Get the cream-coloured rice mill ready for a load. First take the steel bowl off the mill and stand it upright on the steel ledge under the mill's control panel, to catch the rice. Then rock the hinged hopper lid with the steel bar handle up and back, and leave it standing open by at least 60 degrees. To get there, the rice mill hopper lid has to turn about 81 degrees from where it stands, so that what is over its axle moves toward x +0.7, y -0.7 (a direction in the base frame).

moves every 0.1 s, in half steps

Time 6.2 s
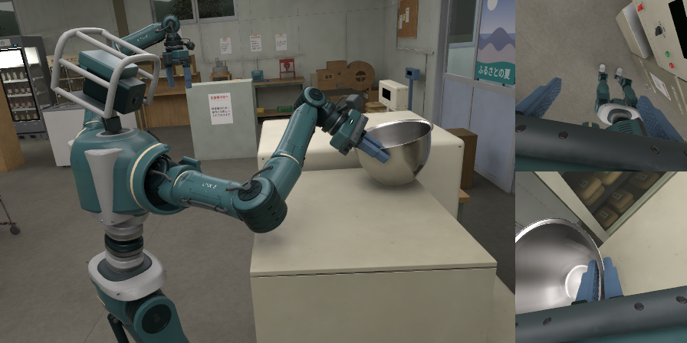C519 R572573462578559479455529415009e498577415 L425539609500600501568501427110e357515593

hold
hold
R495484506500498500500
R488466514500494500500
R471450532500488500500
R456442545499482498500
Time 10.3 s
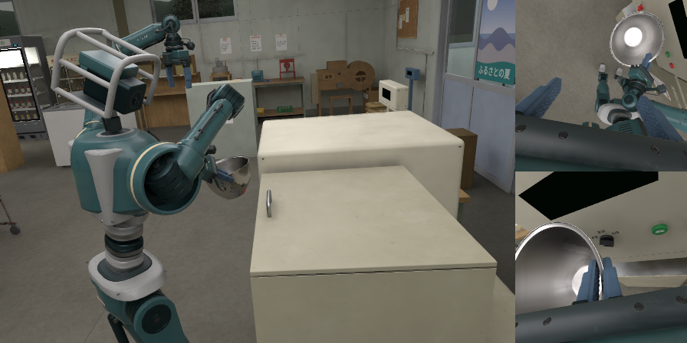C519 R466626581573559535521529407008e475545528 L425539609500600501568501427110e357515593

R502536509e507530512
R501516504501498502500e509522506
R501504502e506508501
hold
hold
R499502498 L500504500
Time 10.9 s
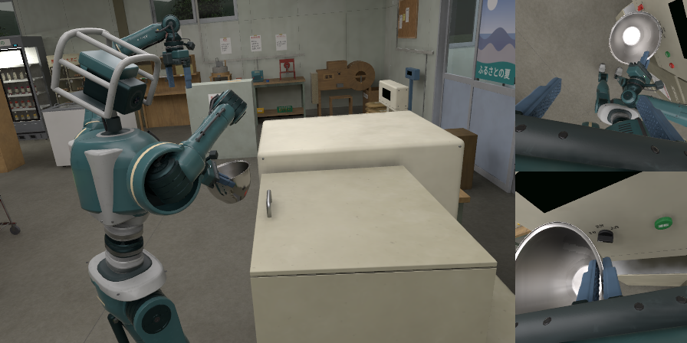C519 R467629582572559535522529407008e476549530 L425539609500600501568501427110e357515593

R500510500e497512500 L500514500e500512500
R500524500e499526498 L500526500e502528499
R500538500e500538500 L500538500e500540500
R500548500e498546504 L500548500e497542502
R500548500e498546504 L500550500e497542502
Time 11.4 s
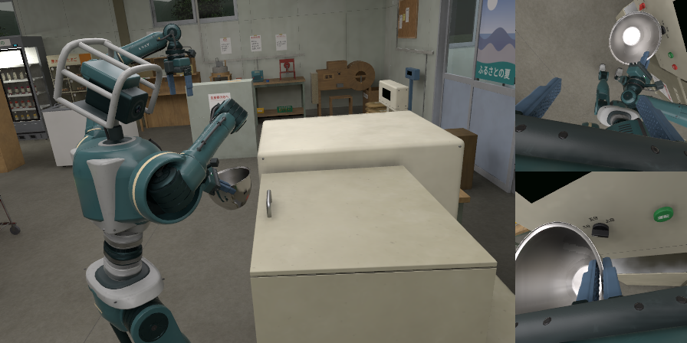C519 R467638581572559535522529407008e476557530 L425548609500600501568500427110e357522593

R498544501e498544501 L499546498e497542502
R500540500e500542500 L499542498e498542501
R500540500e500540500 L500540500e500542500
R500538500e500540500 L500540500e502540499
R500538500e500540500 L500538500e502540499
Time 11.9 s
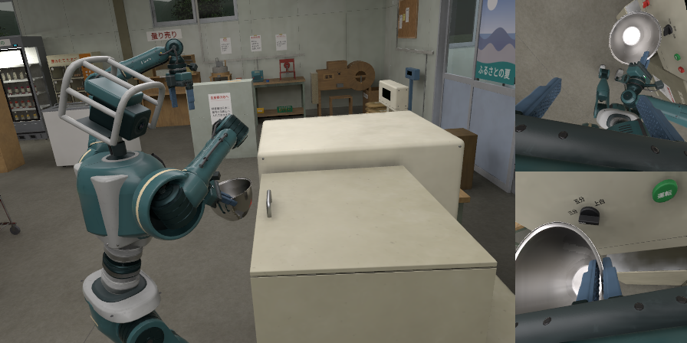C519 R467649582572559535522529407008e476569530 L425560609500600501568501427110e357534593

R499538498e500538500 L500538500e502540499
R499538498e500538500 L500538500e502540499
R500538500e500540500 L500540500e500540500
R500538500e500540500 L500538500e500540500
R500532500e500536497 L500534500e502540499
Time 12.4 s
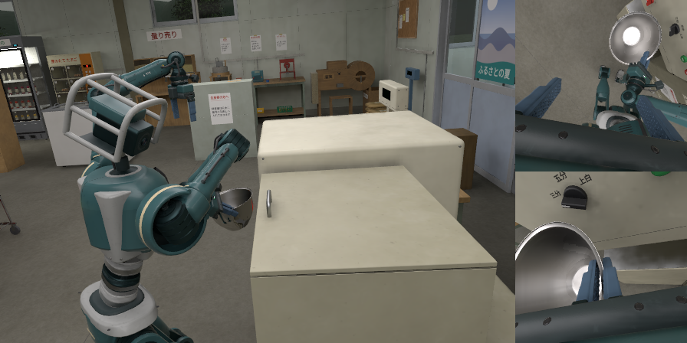C519 R467660581572559535522529407008e476579530 L425571609500600501568500427110e357545593

R500522500e501530494 L500524500e505534496
R500510500 L499512498e505518496
hold
hold
hold
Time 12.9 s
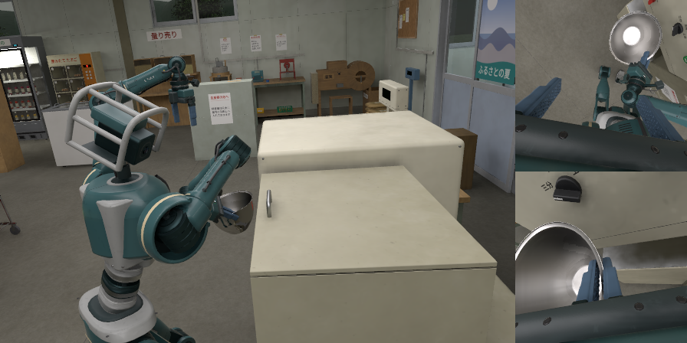C519 R467663581572559535522529407008e476583530 L425574608500600501568501427110e357549592

hold
R496518498502502499500
R494540495503504498500e502542519 L500500500
R493566490502506499500e511574524
R492586486501508502500e515598524
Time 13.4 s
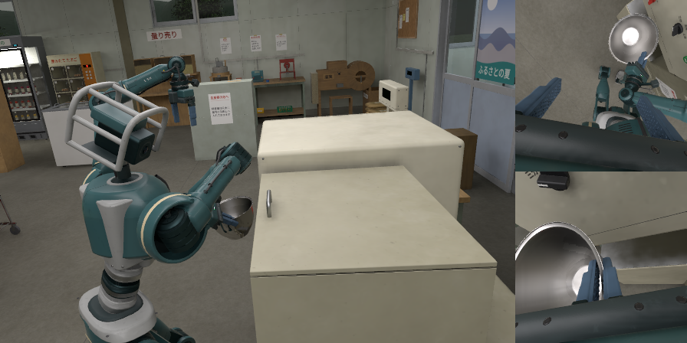C519 R466672580574558534519529406008e477592533 L425574609500600501568500427110e357549593

R490600483501510502500e501604524
R491606482501512502500e496610518
R494608482501514502500e502620506 Le502502499
R498610481501516502500e496622498
R504610482501518502500e490616490
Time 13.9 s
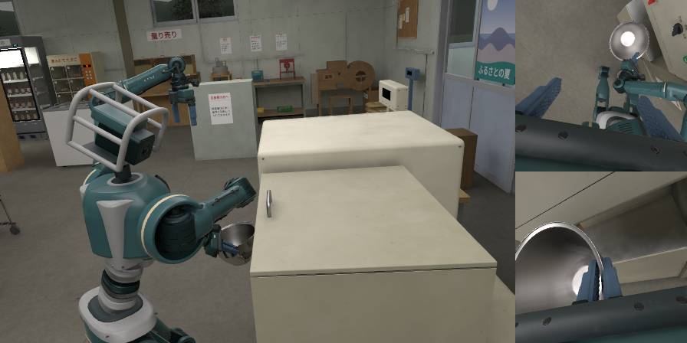C519 R464700575577559524507530405008e477623536 L425574609500600501568501427110e357549592

R506610481501520502500e487608482
R516608481501526504500e484598479
R524604482502530506500e484594472
R534598482502532506500e481584472
R541588482502534506500e479566476
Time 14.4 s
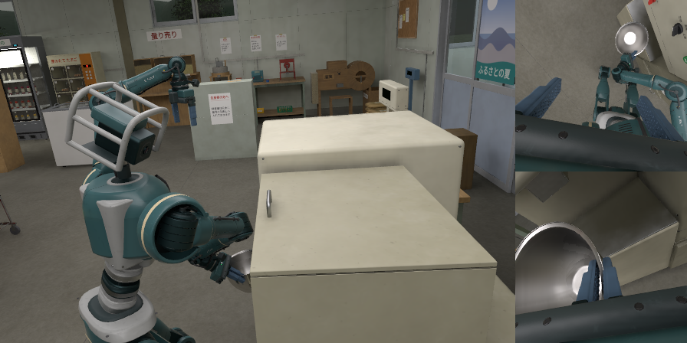C519 R469729570579562503481529406008e472649530 L425574609500600501568501427110e357549592

R550570487504536505500
R556556491505536506500
R564540492505536506500
R573528490506538505500
R581516492506538505500
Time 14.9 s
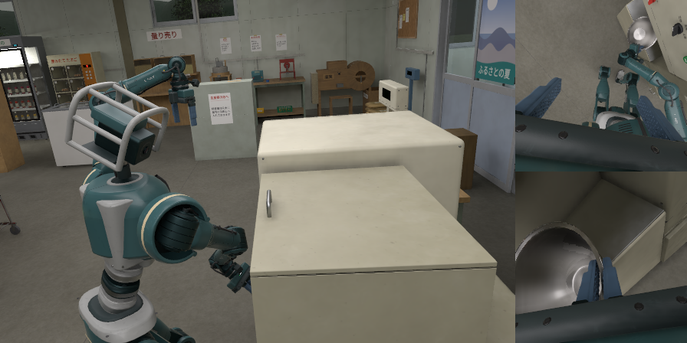C519 R486744567571566478448529419008e468659526 L425574609500600501568501427110e357549592

R588508491508534507500
R593500488508528504500
R590498483507520502500
R568510477503506500500
R546524475502496499500
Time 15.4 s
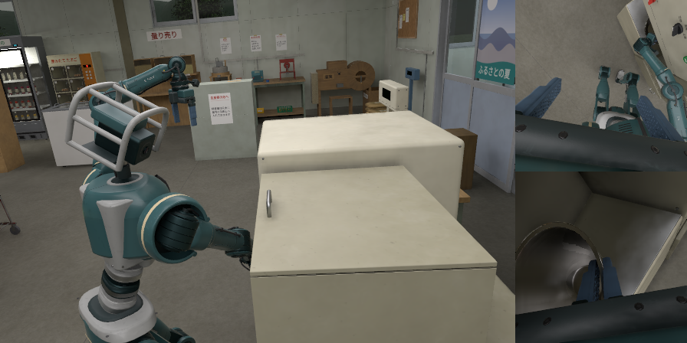C519 R509746563562571466431529434008e473659524 L425574609500600501568501427110e357549592

R525530484500492500500
R514524492
R504514499
hold
R498506497498498501500
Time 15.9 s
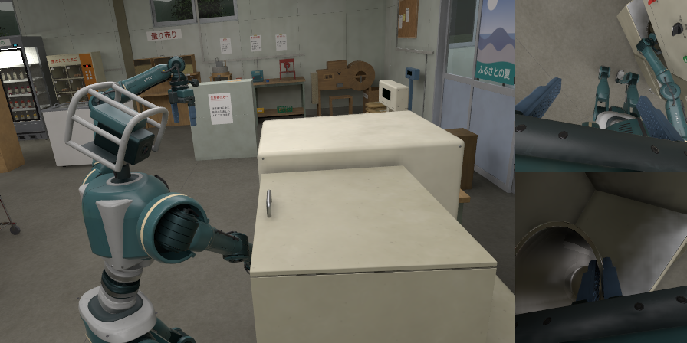C519 R513750561564571469433530432008e470662522 L424574608500600501568500427110e357549593

hold
hold
R500500500500500500500
hold
hold
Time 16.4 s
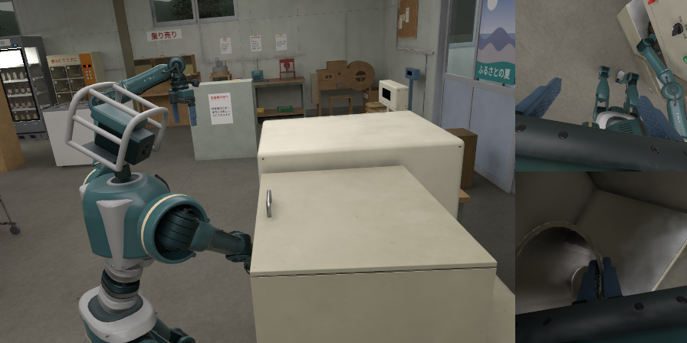C519 R513750561564571470434531432008e473661522 L425574609500600501568500427110e357549593

hold
R500500500500500500500
hold
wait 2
R500500500500500500528
hold
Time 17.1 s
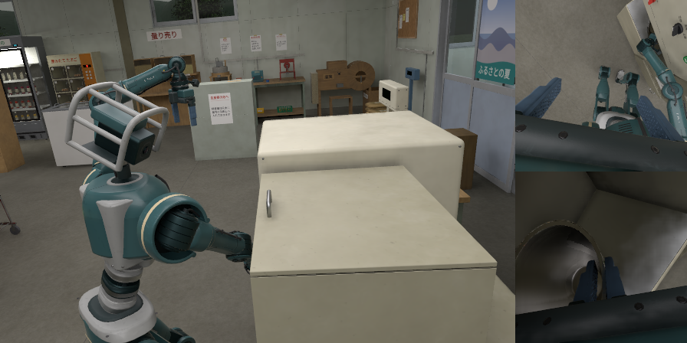C519 R513750561564571470434531432017e473661522 L425574609500600501568501427110e357549592

hold
hold
hold
hold
hold
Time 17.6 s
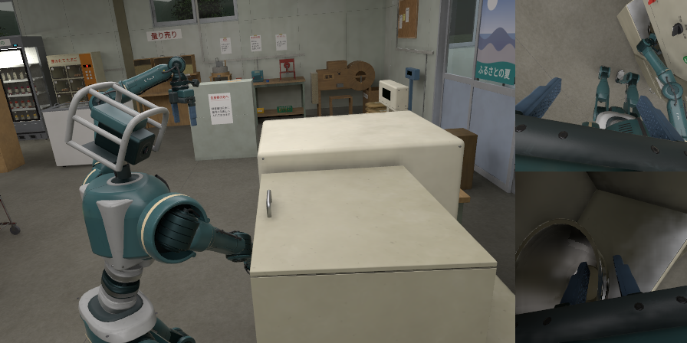C519 R513750561564571470434531432036e473661522 L425574609500600501568501427110e357549592

R490496503497500500500
R476488508496500501500
R464476515
R456464521
R444464525503502500500
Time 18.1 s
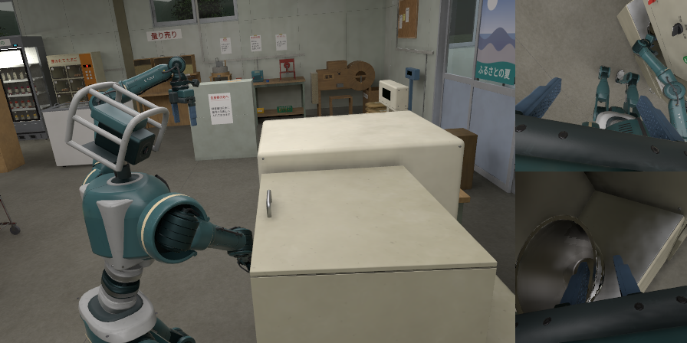C519 R504744565564570469434530431036e474658523 L425574608500600501568501427110e357549592

R429474528504504502500
R415484526505504504500
R405490524508504507500
R412484519507504510500
R427476512506504508500
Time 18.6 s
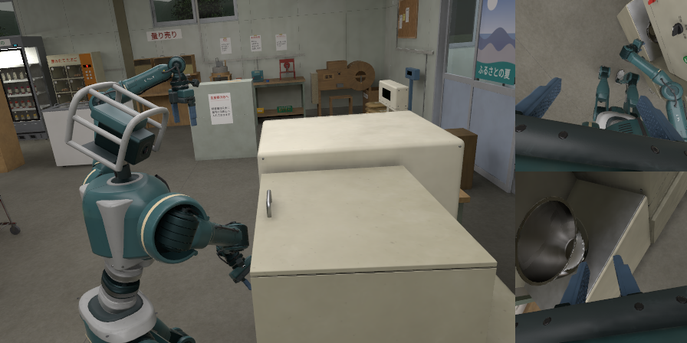C519 R481739571558576471429530436036e470655527 L425574609500600501568500427110e357549592

R446474508505502506500
R465476506504500505500
R482484503
hold
R499500498500500500500
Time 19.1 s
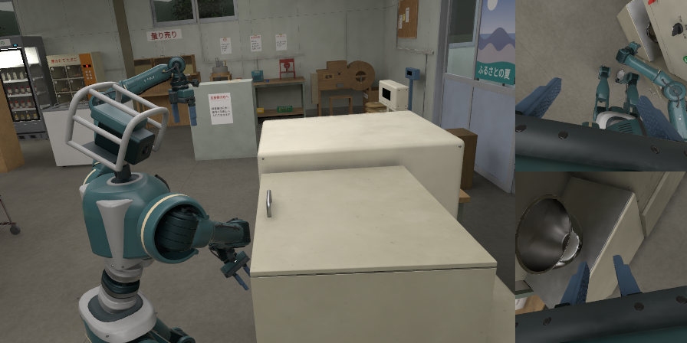C519 R475735572556578473428529437036e472653528 L425574609500600501568500427110e357549592

hold
hold
R500496500 L500496500
R500486500e500488500 L500486500e500486500
R500472500e499472498 L500472500e500470500
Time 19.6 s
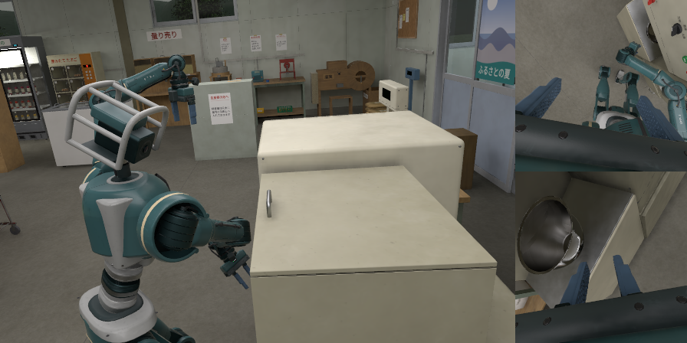C519 R475733572556578473428530437036e472652528 L425571609500600501568500427110e358548592

R500460500e500460500 L500460500e500460500
R500452500e504454499 L500452500e504458499
R500448500e507454500 L500450500e504458499
R500454500e504456499 L500454500e502458499
R500460500e500460500 L500458500e500460500
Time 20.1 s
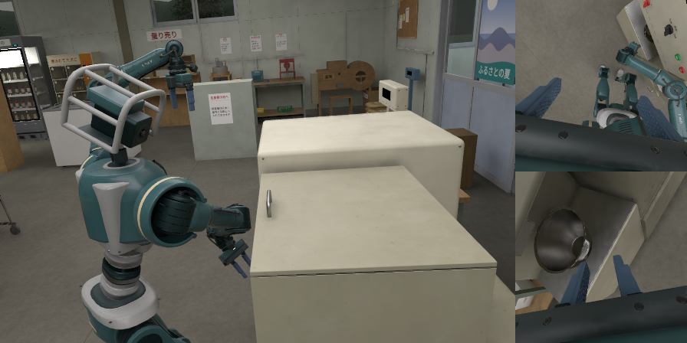C519 R475720571556578473428530437036e473640528 L425559609500600501568500427110e358537592

R500464500e497462500 L500464500e498460501
R500460500e500460500 L500460500e500460500
R500462500e500460500 L500462500e498460501
R500462500e500460500 L500460500e500460500
R500462500e500460500 L500460500e500460500
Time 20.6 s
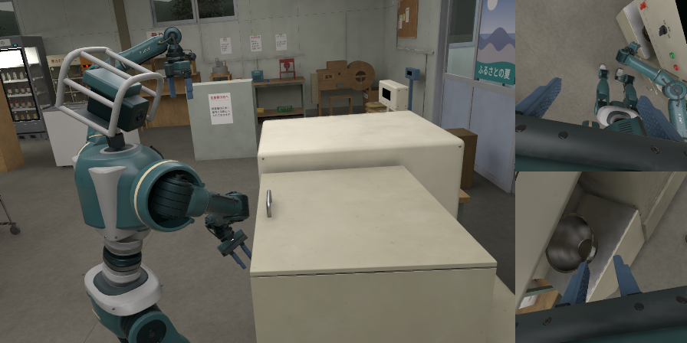C519 R475709572556578473428530437036e473629528 L425548609500600501568500427110e358526592

R500462500e500460500 L500462500e500460500
R500462500e499462498 L500464500e498460501
R500464500e497464500 L500466500e497460502
R500474500e492468499 L500474500e494464502
R500488500e493484500 L500488500e496480501
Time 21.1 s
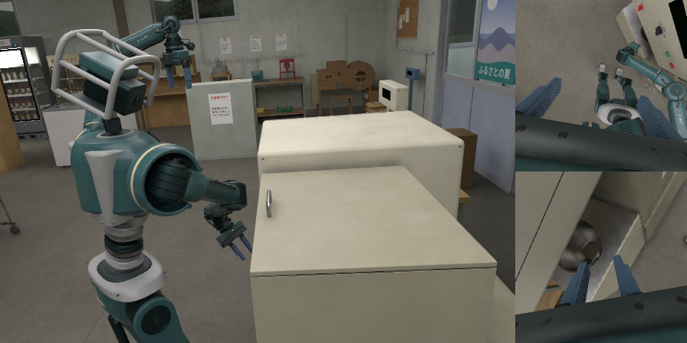C519 R475701572556578473428530437036e472619528 L425539608500600501568501427110e358515592

hold
hold
hold
hold
R490484503503500500494 L505500496500502497460
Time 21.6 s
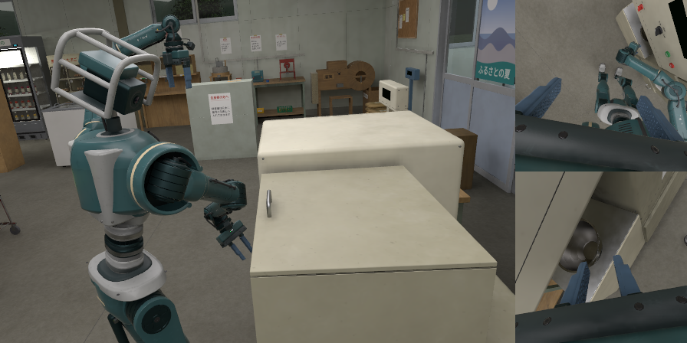C519 R474700572556578473428530437036e472619528 L425540608500600501568500427110e357515592

R476468508 L511500494501502494460e497506510
R462448513506498501500 L517502490503504490460e495508514
R450434517508498501500 L523504488502504486460e495510514
R446422518508498501500 L526504485501506484460e495512516
R444414519510498503500 L528502484502506483460e498514521
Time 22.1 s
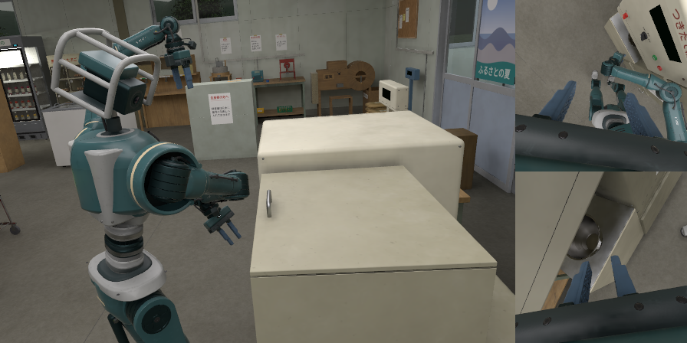C519 R462683575556580479429533438030e474612531 L430540605511599502565494424067e356517596

R446408521511498504500 L528500484504508485460e501516522
R447408520511498504500 L530498483502508486460e503514520
R450406520511496504500e500446520 L530496483501508484461e504510515
R454404519511496504500e498422524 L528496484502508483500e502512513
R459402516510496507500e500410520 L528494484501508484500e506514515
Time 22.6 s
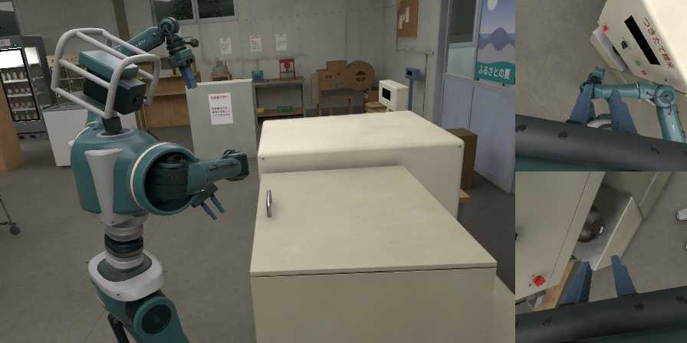C519 R449658581552585490429536439030e475597536 L438540601526597503557488419022e357521600

R461402514512496509500e501408512 L530490483501508484500
R467400512514496509500e504406505 L530488483501510484500e504502505
R470398510516494511500e506404498 L528488481502512486500
R475396506514494512500e510404487 L528486481502512486500
R484394505515494514500e516410478 L530482480502510486500
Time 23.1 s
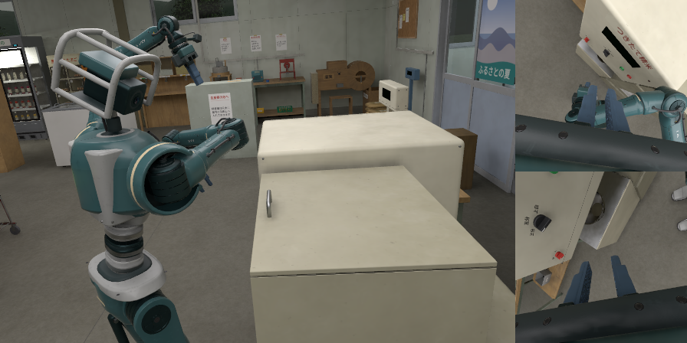C519 R441630583543590504429537441030e476571536 L446536596539592502547482414014e359522602

R489396498518492514500e523414468 L530482480500510487500
R492396493519492516500e530428460 L530482477500512487500e515504506
R500396487518492517500 L530480477502514486500e520508513
R508398481519492518500 L529480476502514486500
R515400474520494517500 L532480473499514486500
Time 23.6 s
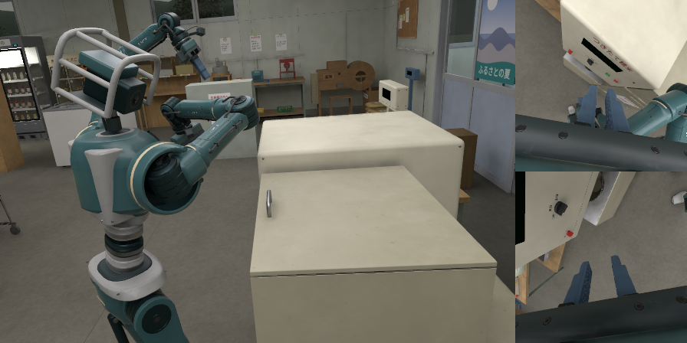C519 R440601580527593524427536442030e486553525 L455531590550586497534478409014e363522603

R521404464520494517500 L532480469500514487500
R528412457520494517500 L530482467500514487500
R532418449522494519500 L532482466500514487500
R536426441519496518500 L534486462500514487500
R540434433518498517500 L533490458500514487500
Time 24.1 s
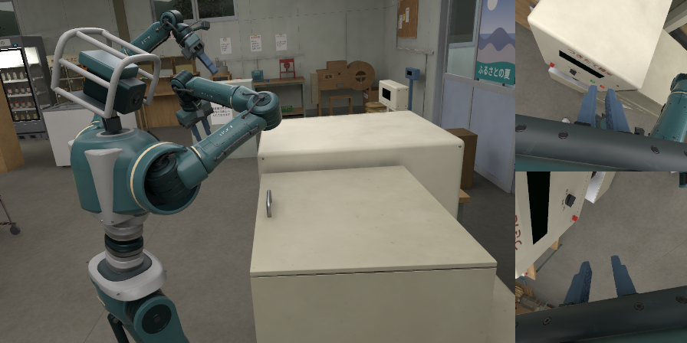C519 R449578566510590543424534445030e502549505 L464527580559580490518475405014e368522602

R541442424519500516500 L530494457500512487500e511496494
R541450422518502514500 L532496456502512486500e510496493
R542460416514504512500 L532500453501514484500e512498496
R544468412513504510500 L531504452499514486500
R543476408513506510500 L530508450500512487500
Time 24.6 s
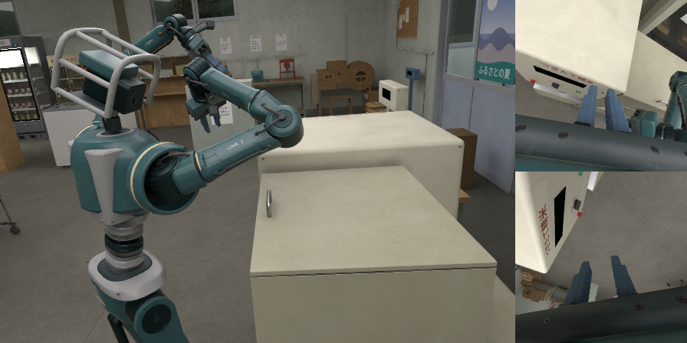C519 R461566544500582557418533452030e514554477 L472527568567572483503474403014e372521601

R542482406510508510500 L530508447500512487500
R540488403508510507500 L529510446499512486500
R540494403505510506500 L530514447499512486500
R538498401505510506500 L529516446500512487500e517498492
R539502398504512505500 L528516444500510487500
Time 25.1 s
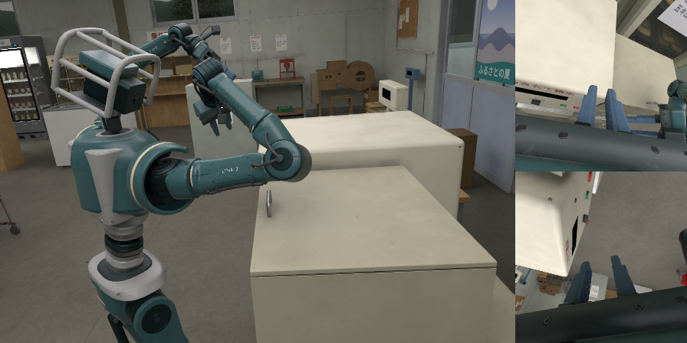C519 R472563517501578563413531463030e514566443 L481530553573563476489475404014e377521600

R536506398502514503500 L526518441500510487500
R534510399501516502500 L526520441499512486500
R536514401498516501500 L524522439499512486500
R536516398498516501500 L524522439500512487500
R535518396497518500500e358536394 L523522438500512487500e523494480
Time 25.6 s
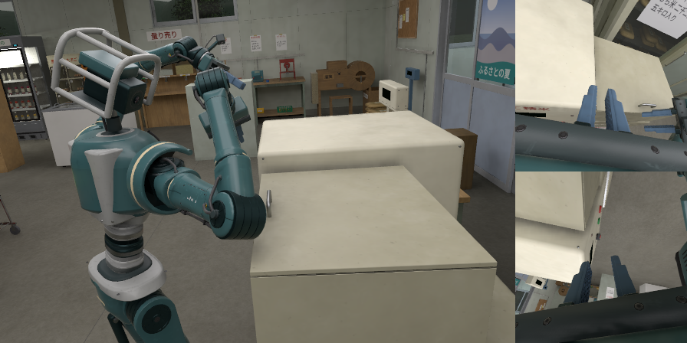C519 R483566490510577563408531477030e488577406 L488536537578554468476478405014e384521597

R533520398496520498500 L522522436500512487500e523492478
R534524399495520496500 L520524437500514487500e525492476
R535526396493520498500 L522526436500514487500e526494475
R533530398492522496500e402536479 L521524434499514486500
R534530399489522496500e404522485 L518526434499514488500
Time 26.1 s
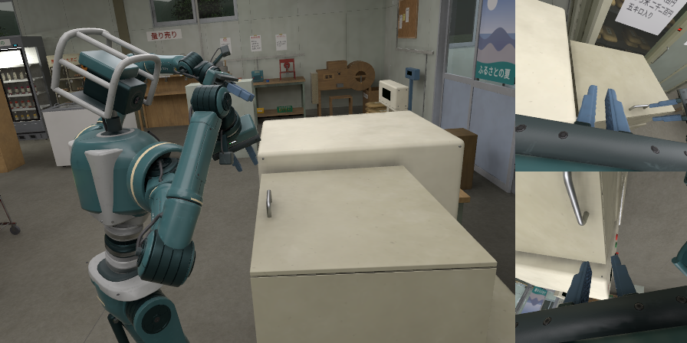C519 R492574462524579556406533493030e457589392 L494543519579544458462482409014e391519590

R532528409488522494500 L514522439500512490500
R527526422489520496500 L512518449500510490500
R521522442492514496500 L508514461500508493500
R514514462495510496500 L505508474499506496500
R507506482 L504506489
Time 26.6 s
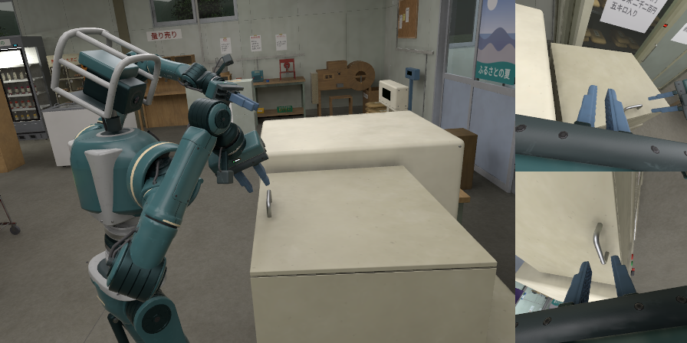C519 R498579445534582546407537503030e443594391 L497547508578539452454485413014e396517583

R502500496497502500500 L502502499
hold
hold
R506512508
R512524516
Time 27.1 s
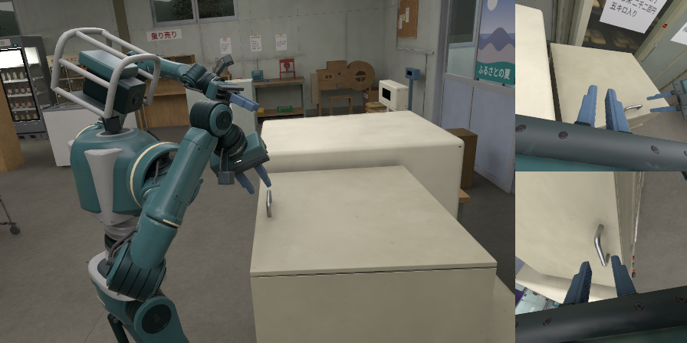C519 R499581446534582545407537503030e443594391 L497547508578539452454485413014e396517583

R514534522 L500500500
R516538525
R516538525
R515534524
R512526519
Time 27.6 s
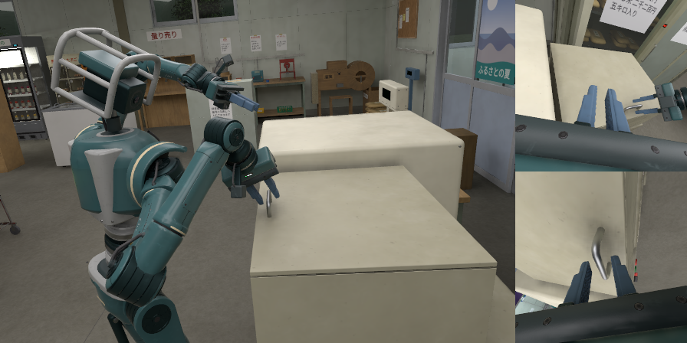C519 R503590453534582545407537503030e442597392 L497547508578539452454485413014e396517583

R507518512
R503510508
hold
R500500500
R502500499500500500470
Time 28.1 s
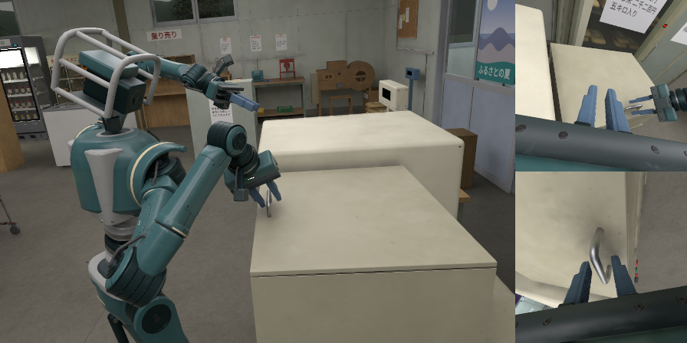C519 R504592454534582545407537503029e442597392 L497547508578539452454485413014e396517583

hold
R500500500
hold
hold
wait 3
R500482500500500497500
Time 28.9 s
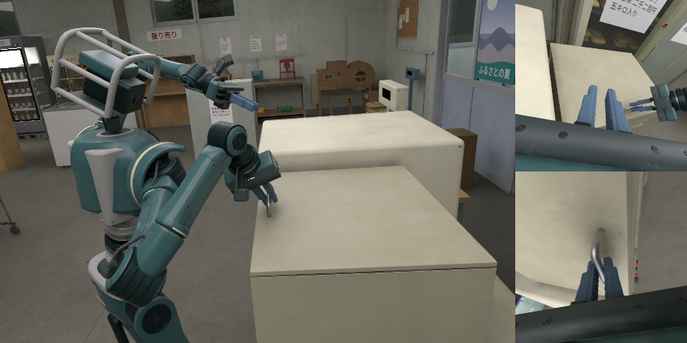C519 R504592454534582545407537503010e442597392 L497547508578539452454485413014e396517583

R504462499501500494500
R509438498502500489500e539480498 L501498502
R516420498501498484500e552472499 L501498502499502498500
R522404496500498483500e550452497 L503500500
R529396496500500480500e544436499 L503502500497502500500
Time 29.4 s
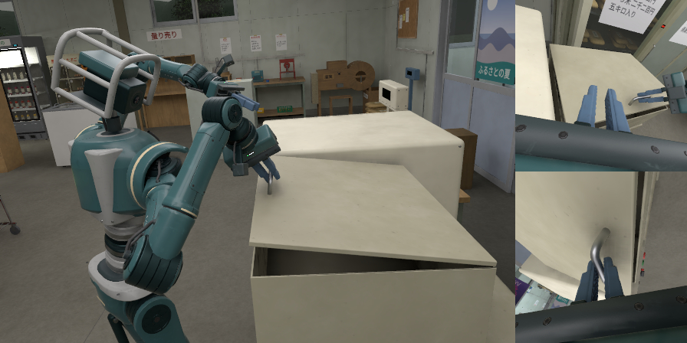C519 R507575454541579545411545503010e452590391 L497547508578539451453484413014e397518583

R536396495499500478500e537432500 L503502500
R544398495499498478500e534438505 L503500500
R548402494499498478500e540442510 L503500500500502500500
R555406494499498478500e531440512 L504504499
R556414495500498480500e531446514 L507502500499502498500
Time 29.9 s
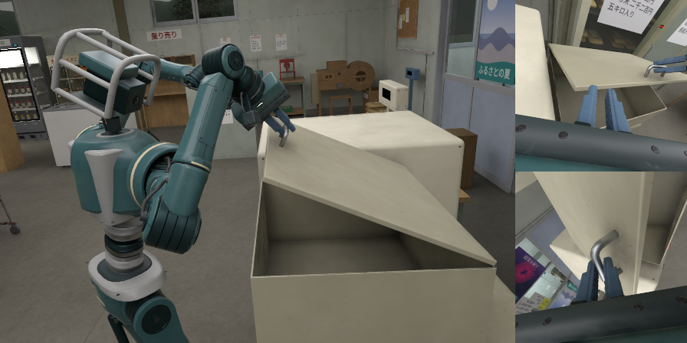C519 R518549454554571545420559503010e462572393 L498547509577538449452483414014e398520585

R555424494498498481500e531458514 L512502496499502498500
R554434495500498483500 L534504489
R549446496499498486500 L557504480
R532468496 L569500476
R515488496498498494500 L570496477499498498500
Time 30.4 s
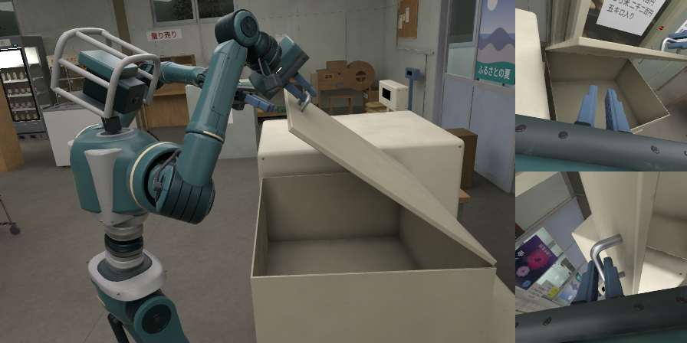C519 R529534454562564545427568504010e468562397 L509548505577538448451483415014e409526583

R508498497 L562486483498498497500
L549478488498498497500
L535476496
L523478498
L512486499
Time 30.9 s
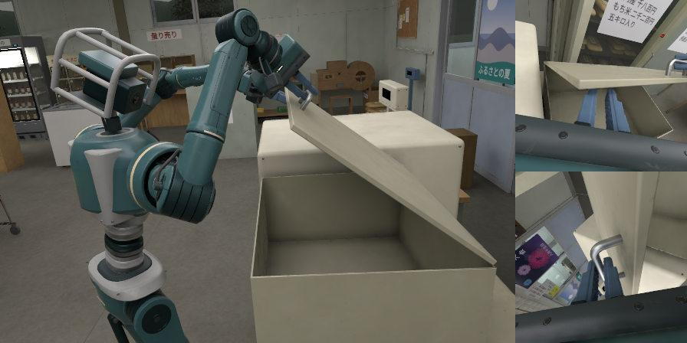C519 R530534454563564545428569503010e468562397 L520543503578536448451483414014e419533577

hold
hold
R500498497500500500500
hold
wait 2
R499496498500500500500
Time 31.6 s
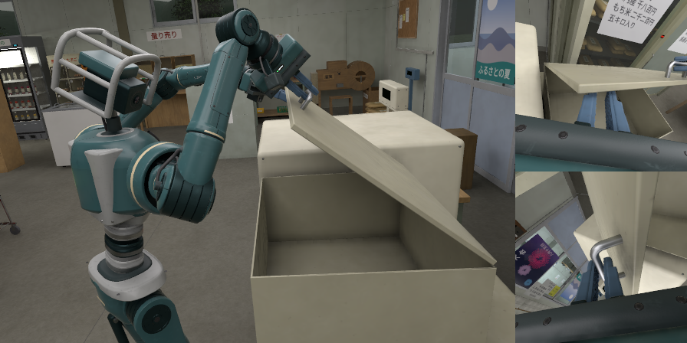C519 R530534454563564545427569504010e468562397 L521542503578536449451483414014e419533577

hold
L502500499
hold
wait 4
R500500500500500500520
hold
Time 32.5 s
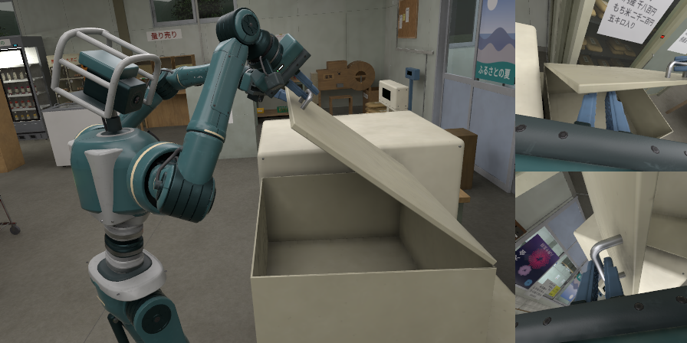C519 R530533453563564545427569504015e468562397 L521542502578536449452483414014e419533577

hold
hold
R500502500
hold
R499500498
R490492493499498498500
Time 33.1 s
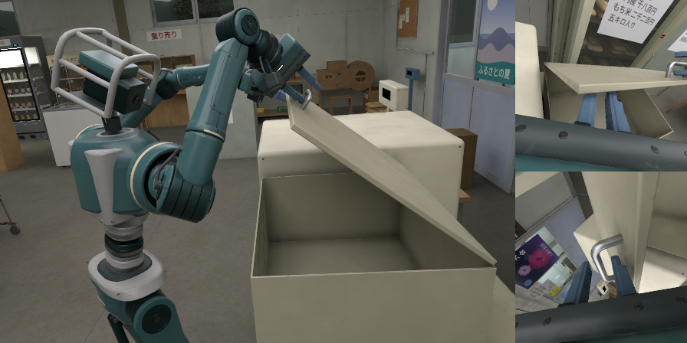C519 R530534453563564545427569504030e468562397 L521542502578536449452482414014e419533577

R478480484 L500498500
R464470475499500498500
R448464471500502497500
R433482478501502492500e444502485 L499496498
R426510485502504486500e438534477 L497496500500500500500
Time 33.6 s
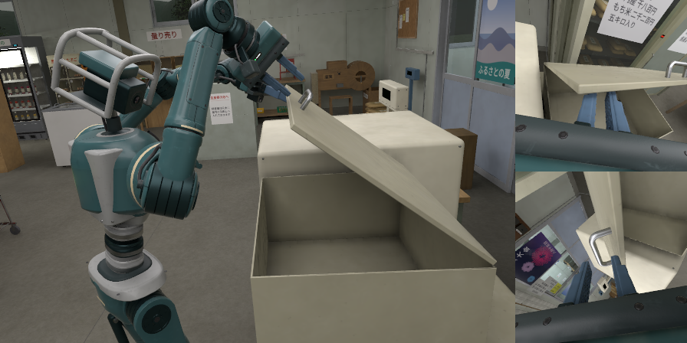C519 R518527448565561545430571504030e460560395 L521542502578536449452482414014e419533577

R431540492501506482500e454572475
R444562495500508477500e467594480
R471580494501510474500e470614487 Le497496500
R495588494502512473500
R524582495503512478500e483616508
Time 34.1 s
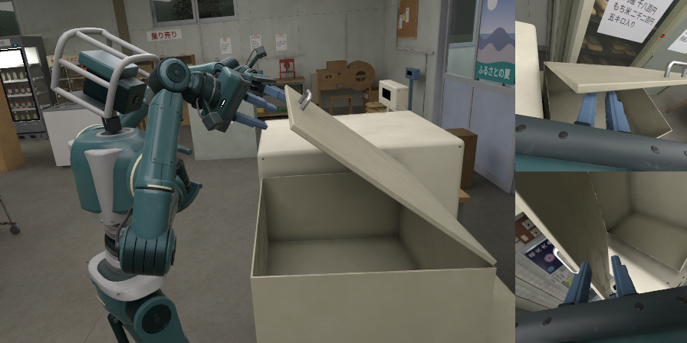C519 R507544446581544539449585510030e449587391 L520542502578536449452482414014e419532577

R545564496504510482500
R553528498502508486500
R549490498501504492500
R544468499502502493500
R543460500502502493500
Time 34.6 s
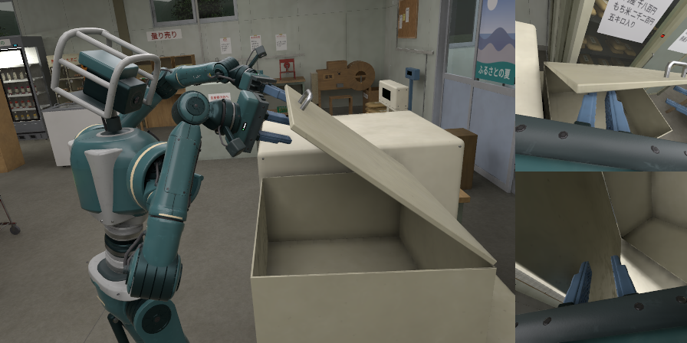C519 R519549445588532536460591515030e451596392 L520542502578536449452482414014e419532577

R548454501502502493500e533462498
R560446503503502490500e540460500 L500502500
R578440504504502489500 L486504498501502502500
R594438505504502489500 L472500496
R600442503504502489500 L462496496502502503500
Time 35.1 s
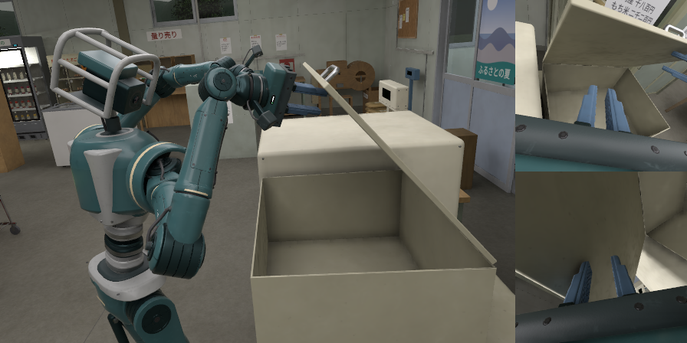C519 R536534446591524535468593519029e464585394 L517541502577536448451483415014e416530578

R601448502504502489500 L456496495502504503500
R606456501504504492500 L454496495501504504500
R610462500505504494500 L455494494501504504500
R612470499504502495500 L456494495502504503500
R613476498504502495500 L456494495502504503500
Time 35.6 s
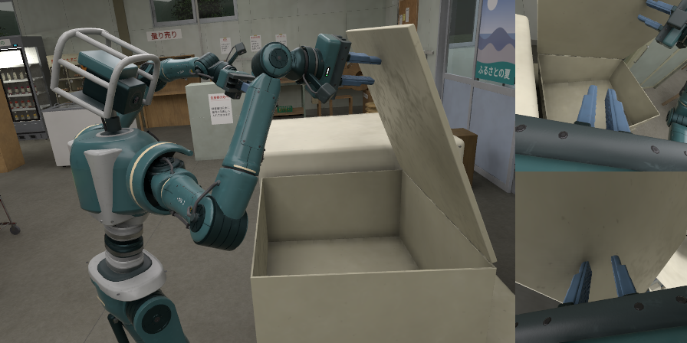C519 R563522446593516534476594523030e482578402 L504540500575539446449483416014e409525582

R613484498505504496500 L464496495
R610488497506504498500 L475498496501502502500
R603494498504504499500 L489498498501502502500
R590500497504502499500 L499500498
R568502497504502499500
